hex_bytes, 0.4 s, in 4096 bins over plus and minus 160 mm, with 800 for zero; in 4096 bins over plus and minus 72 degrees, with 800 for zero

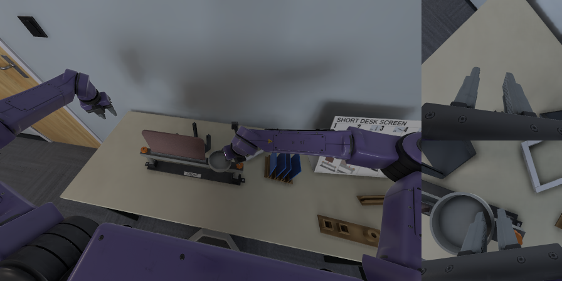R 84 530 322, -11 94 31, 94 0 33, 20. L -487 463 516, -15 94 31, 90 -1 44, 38. Base. Camera 706, 0 79 61, 100 0 0

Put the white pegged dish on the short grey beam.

8367FE64A800800800C99800800800800800800974800800800
